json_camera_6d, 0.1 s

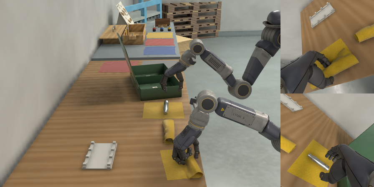R 159 -19 1573, 4 92 38, -100 1 8, 50, tips 15 14 124, 21 79 126, 4 79 125, -12 80 122, -28 81 109. L 179 236 1181, 30 86 40, 94 -33 0, 36, tips 15 -21 124, 24 -72 126, 6 -73 125, -10 -40 66, -22 -39 60. Base. Camera 1542, -4 -92 -38
{"right": {"position": [0.159, -0.019, 1.573], "rotation": [-0.064, 0.383, -0.921, -0.997, 0.015, 0.075], "gripper": 0.050, "thumb": [0.015, 0.014, 0.124], "index": [0.021, 0.079, 0.126], "middle": [0.004, 0.079, 0.125], "ring": [-0.012, 0.080, 0.122], "little": [-0.028, 0.081, 0.109]}, "left": {"position": [0.179, 0.236, 1.181], "rotation": [-0.130, -0.379, 0.916, 0.943, -0.331, -0.003], "gripper": 0.036, "thumb": [0.015, -0.021, 0.124], "index": [0.024, -0.072, 0.126], "middle": [0.006, -0.073, 0.125], "ring": [-0.010, -0.040, 0.066], "little": [-0.022, -0.039, 0.060]}, "base": [0.000, 0.000, 0.000]}

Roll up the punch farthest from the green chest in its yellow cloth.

{"right": {"position": [0.159, -0.019, 1.573], "rotation": [-0.064, 0.383, -0.922, -0.997, 0.015, 0.075], "gripper": 0.050, "thumb": [0.015, 0.015, 0.124], "index": [0.021, 0.079, 0.126], "middle": [0.004, 0.079, 0.125], "ring": [-0.012, 0.080, 0.122], "little": [-0.027, 0.081, 0.109]}, "left": {"position": [0.181, 0.237, 1.181], "rotation": [-0.104, -0.378, 0.920, 0.972, -0.234, 0.013], "gripper": 0.037, "thumb": [0.015, -0.021, 0.124], "index": [0.024, -0.073, 0.126], "middle": [0.006, -0.073, 0.126], "ring": [-0.010, -0.040, 0.066], "little": [-0.021, -0.039, 0.060]}, "base": [0.000, 0.000, 0.000]}
